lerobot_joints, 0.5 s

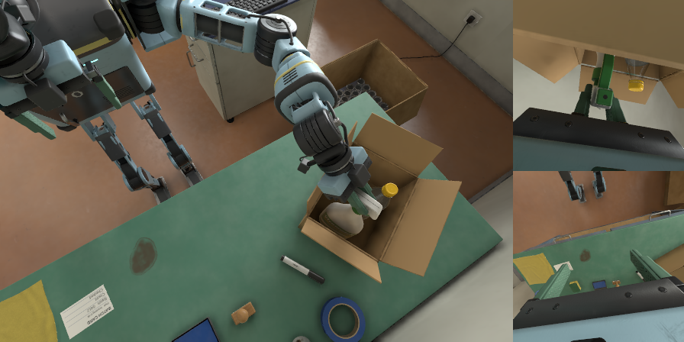R joints 138 3 -65 88 -66 115 -85, 365 32 428, 0 0 -100, 0 100 0, 110. L joints 106 48 -70 73 44 -65 49, 742 442 253, 72 27 -64, -35 93 -1, 24. Torso joints 423. Camera 750 163 821, -32 18 -93, 51 86 -1
{"right_j1.pos": 137.6, "right_j2.pos": 3.3, "right_j3.pos": -65.3, "right_j4.pos": 88.3, "right_j5.pos": -65.9, "right_j6.pos": 114.5, "right_j7.pos": -84.7, "right_grip.pos": 100, "left_j1.pos": 106.3, "left_j2.pos": 47.7, "left_j3.pos": -69.7, "left_j4.pos": 73.1, "left_j5.pos": 44.5, "left_j6.pos": -65.3, "left_j7.pos": 48.9, "left_grip.pos": 22, "t1.pos": 423.1}

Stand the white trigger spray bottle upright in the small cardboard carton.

{"right_j1.pos": 137.5, "right_j2.pos": 3.3, "right_j3.pos": -65.3, "right_j4.pos": 88.3, "right_j5.pos": -66.0, "right_j6.pos": 114.5, "right_j7.pos": -84.7, "right_grip.pos": 100, "left_j1.pos": 106.1, "left_j2.pos": 47.8, "left_j3.pos": -69.7, "left_j4.pos": 73.4, "left_j5.pos": 44.3, "left_j6.pos": -65.2, "left_j7.pos": 49.1, "left_grip.pos": 60, "t1.pos": 423.0}
